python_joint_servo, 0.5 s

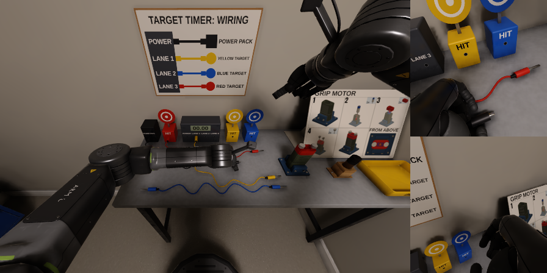R joints 113 54 -72 118 -110 99 -65, 486 -211 331, 40 39 -83, 70 -71 0, 15, tips 17 26 106, 17 68 107, 6 44 74, -10 40 66, -21 39 59. L joints 77 9 -90 94 36 -69 107, 490 -135 -2, -1 -42 -91, -99 -9 6, 14, tips 17 -26 107, 17 -68 108, 6 -43 74, -10 -40 66, -21 -39 60. Torso joints 257. Base. Head 0 38. Camera 114 -2 503, 74 0 -67, 0 -100 0
right.servo_j([1.979, 0.940, -1.252, 2.068, -1.925, 1.728, -1.127])
right.gripper.move(0.015)
right.move_thumb(0.017, 0.026, 0.106)
right.move_index(0.017, 0.068, 0.107)
right.move_middle(0.006, 0.044, 0.074)
right.move_ring(-0.010, 0.040, 0.066)
right.move_little(-0.021, 0.039, 0.059)
left.servo_j([1.349, 0.150, -1.577, 1.636, 0.631, -1.210, 1.869])
left.gripper.move(0.014)
left.move_thumb(0.017, -0.026, 0.107)
left.move_index(0.017, -0.068, 0.108)
left.move_middle(0.006, -0.043, 0.074)
left.move_ring(-0.010, -0.040, 0.066)
left.move_little(-0.021, -0.039, 0.060)
torso.move(0.257)
base.move(0.000, 0.000, 0.000)
head.move(0.000, 0.664)

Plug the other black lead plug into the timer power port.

right.servo_j([1.979, 0.941, -1.252, 2.068, -1.925, 1.727, -1.128])
right.move_ring(-0.010, 0.040, 0.065)
left.servo_j([1.339, 0.150, -1.578, 1.634, 0.621, -1.201, 1.874])
left.gripper.move(0.005)
left.move_thumb(0.017, -0.031, 0.107)
left.move_index(0.018, -0.059, 0.108)
left.move_middle(0.006, -0.044, 0.075)
left.move_little(-0.020, -0.039, 0.059)
head.move(0.001, 0.663)
